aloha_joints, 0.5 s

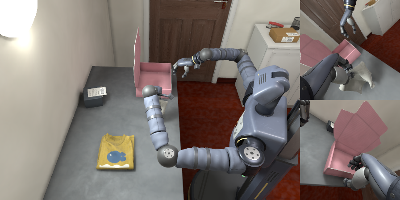R joints 92 70 -70 122 65 -78 51, 524 -287 965, 17 0 -99, 98 1 17, 39, tips 15 20 124, 21 74 125, 4 74 125, -13 75 122, -28 76 109. L joints 89 23 -71 80 105 -67 -26, 568 -27 952, 2 -14 -99, -15 98 -14, 0, tips 17 -42 123, 22 -56 126, 4 -53 125, -13 -49 122, -28 -50 110. Torso joints 530. Base. Camera 255 853 1879, 27 -66 -70, -92 -39 1
[1.559, 0.404, -1.238, 1.391, 1.837, -1.175, -0.459, 0.00, 0.017, -0.042, 0.123, 0.022, -0.056, 0.126, 0.004, -0.053, 0.125, -0.013, -0.049, 0.122, -0.028, -0.050, 0.110, 1.598, 1.228, -1.223, 2.132, 1.143, -1.360, 0.897, 0.41, 0.015, 0.020, 0.124, 0.021, 0.074, 0.125, 0.004, 0.074, 0.125, -0.013, 0.075, 0.122, -0.028, 0.076, 0.109, 0.530, 0.000, 0.000, 0.000]

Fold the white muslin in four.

[1.575, 0.427, -1.246, 1.412, 1.827, -1.204, -0.428, 0.00, 0.017, -0.056, 0.117, 0.020, -0.043, 0.121, 0.004, -0.050, 0.123, -0.013, -0.050, 0.122, -0.028, -0.051, 0.110, 1.598, 1.228, -1.223, 2.132, 1.143, -1.360, 0.897, 0.41, 0.015, 0.020, 0.124, 0.021, 0.073, 0.125, 0.004, 0.073, 0.125, -0.013, 0.075, 0.122, -0.028, 0.076, 0.109, 0.530, 0.000, 0.000, 0.000]
